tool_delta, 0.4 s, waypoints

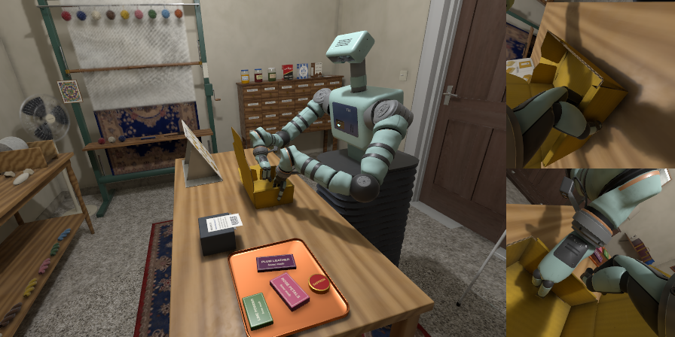R 22 471 956, -8 98 -17, 16 -15 -97, 0, tips 30 56 86, 17 35 53, 5 33 56. L 73 542 947, -17 92 -36, 31 -30 -90, 8, tips 13 -31 103, 18 -50 104, 4 -52 105. Base. Camera 576, -2 39 92, 100 6 0

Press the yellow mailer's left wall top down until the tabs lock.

R493505523500500500500t499498500i500500500m500500498 L500499501500500500499t499500500i500500500m500500500 B500500500
